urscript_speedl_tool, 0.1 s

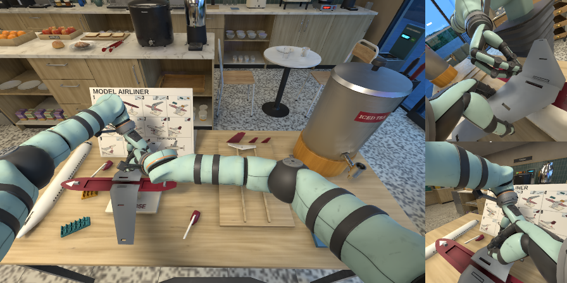R -270 461 338, -73 67 -11, -16 -1 99, 0, tips 12 35 103, 19 42 105, 3 41 105. L -260 510 403, -13 97 -21, -94 -5 34, 58, tips 12 -4 105, 18 -81 107, 4 -69 106. Base. Head 0 42. Camera 631, 0 71 70, 100 0 0

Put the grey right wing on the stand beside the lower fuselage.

speedl(in_tool([-0.003, -0.003, 0.009, 0.00, 0.00, 0.00]), a=5) # right
rq_move(255) # right
set_thumb([0.000, 0.000, 0.000]) # right
set_index([0.000, 0.000, 0.000]) # right
set_middle([0.000, 0.000, 0.000]) # right
speedl(in_tool([-0.002, -0.001, 0.016, 0.00, 0.00, 0.00]), a=5) # left
rq_move(119) # left
set_thumb([0.000, 0.000, 0.000]) # left
set_index([0.000, 0.000, 0.000]) # left
set_middle([0.000, 0.000, 0.000]) # left
set_base([0.000, 0.000, 0.00])
set_head([0.00, 0.00])
